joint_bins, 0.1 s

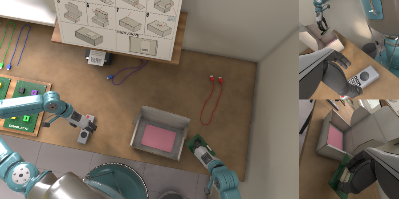R joints 49 77 -44 121 86 -52 -34, 469 -290 109, 20 -8 -98, 41 91 1, 40, tips 15 15 124, 21 70 125, 4 70 125. L joints 84 80 -95 127 109 -51 -44, 328 236 67, -20 -4 -98, -17 98 0, 66, tips 15 -7 124, 21 -88 125, 4 -88 125. Torso joints 209. Base. Camera 342 -99 1286, 20 10 -98, 46 -89 0

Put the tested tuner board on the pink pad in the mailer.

127 125 126 145 109 127 152 66 128 128 128 128 128 128 128 128 128 128 128 128 128 128 128 128 175 128 128 128 128 128 128 128 128 128 128 128 128 128
